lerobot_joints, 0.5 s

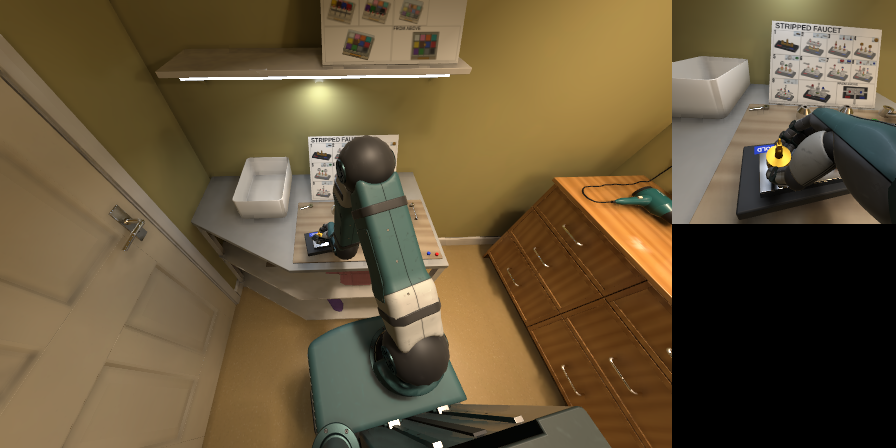R joints -9 43 133 -47 51, 542 111 70, 30 52 -80, 87 -49 0, 28, tips 14 25 124, 24 68 125, 6 68 124. Torso joints 655. Base. Head -12 52. Camera 14 157 821, 61 -13 -78, -21 -98 0
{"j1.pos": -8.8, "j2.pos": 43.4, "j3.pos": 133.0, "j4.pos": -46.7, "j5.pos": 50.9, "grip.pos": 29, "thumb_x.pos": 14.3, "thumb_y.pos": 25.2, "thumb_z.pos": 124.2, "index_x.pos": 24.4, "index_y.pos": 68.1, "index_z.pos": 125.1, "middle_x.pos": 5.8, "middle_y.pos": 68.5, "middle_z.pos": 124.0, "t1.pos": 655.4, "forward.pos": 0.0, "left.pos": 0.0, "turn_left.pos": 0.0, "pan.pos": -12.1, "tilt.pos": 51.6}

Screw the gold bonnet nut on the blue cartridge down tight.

{"j1.pos": -10.0, "j2.pos": 38.8, "j3.pos": 127.5, "j4.pos": -26.9, "j5.pos": 23.9, "grip.pos": 32, "thumb_x.pos": 14.8, "thumb_y.pos": 22.8, "thumb_z.pos": 124.4, "index_x.pos": 24.5, "index_y.pos": 70.4, "index_z.pos": 125.0, "middle_x.pos": 5.7, "middle_y.pos": 70.9, "middle_z.pos": 124.0, "t1.pos": 655.3, "forward.pos": 0.0, "left.pos": 0.0, "turn_left.pos": 0.0, "pan.pos": -12.1, "tilt.pos": 51.6}
